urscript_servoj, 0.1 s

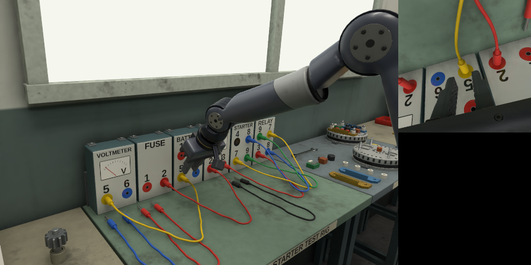R joints -22 36 78 -13 31 20, 637 211 86, 57 11 -81, -19 98 0, 24. Torso joints 388. Base. Camera -78 557 423, 85 -44 -28, -45 -89 3
servoj([-0.3913, 0.6346, 1.3610, -0.2248, 0.5424, 0.3532])
rq_move(200)
set_torso([0.388])
set_base([0.000, 0.000, 0.0000])

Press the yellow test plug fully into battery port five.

servoj([-0.3904, 0.6358, 1.3606, -0.2250, 0.5423, 0.3529])
set_base([0.000, 0.000, -0.0002])
